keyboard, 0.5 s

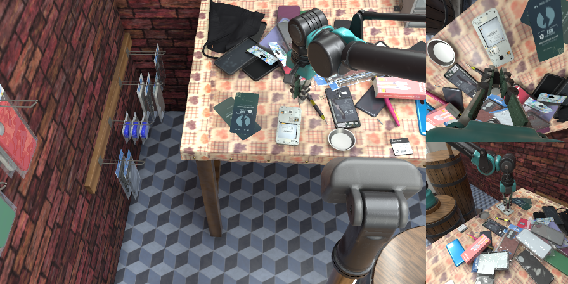R 178 1032 843, 0 100 1, -68 0 73, 13. Camera 1116, -6 83 56, 100 7 0

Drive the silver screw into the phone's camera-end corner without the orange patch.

> d8 s2 q64 x13
